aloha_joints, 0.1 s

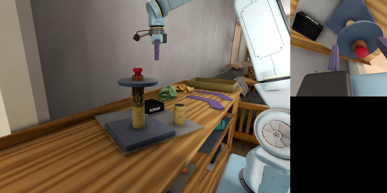R joints 25 18 14 82 -34 97 105, 529 -126 346, -1 0 -100, -57 82 0, 72. Torso joints 432. Camera 127 489 361, 58 -77 -26, -80 -60 0
[0.444, 0.320, 0.253, 1.436, -0.594, 1.685, 1.839, 1.00, 0.432]

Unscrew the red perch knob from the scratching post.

[0.329, 0.333, 0.203, 1.431, -0.571, 1.670, 2.251, 1.00, 0.432]
